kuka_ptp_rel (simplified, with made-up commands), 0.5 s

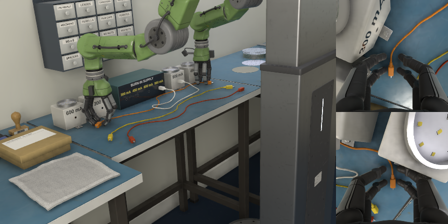R joints 16 -5 55 24 25 -87 76, 487 -314 777, 1 -1 -100, 41 -91 1, 22, tips 18 -19 147, 18 18 146, -18 19 147, -18 -19 147. L joints 8 8 10 70 147 105 167, 487 257 777, 1 0 -100, -88 -47 0, 24, tips 19 20 147, 18 -20 147, -18 -20 147, -18 20 147. Torso joints 811. Base. Camera -578 1012 1248, 66 -67 -34, -73 -68 -7

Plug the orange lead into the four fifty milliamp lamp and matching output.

R: GRIP(25.4)
R: SET_thumb({thumb_x 0.0, thumb_y 2.9, thumb_z 0.0})
R: SET_index({index_x 0.0, index_y -3.7, index_z -0.5})
R: SET_middle({middle_x 0.0, middle_y -2.6, middle_z 0.5})
R: SET_ring({ring_x 0.0, ring_y 2.5, ring_z 0.4})
L: PTP_REL {A1 0.00, A2 0.35, A3 -0.34, A4 -0.52, A5 0.32, A6 -0.68, A7 0.32}
L: GRIP(21.2)
L: SET_thumb({thumb_x 0.0, thumb_y -6.7, thumb_z -2.0})
L: SET_index({index_x 0.0, index_y 8.0, index_z -2.1})
L: SET_middle({middle_x 0.0, middle_y 6.4, middle_z -1.9})
L: SET_ring({ring_x 0.0, ring_y -7.1, ring_z -2.0})
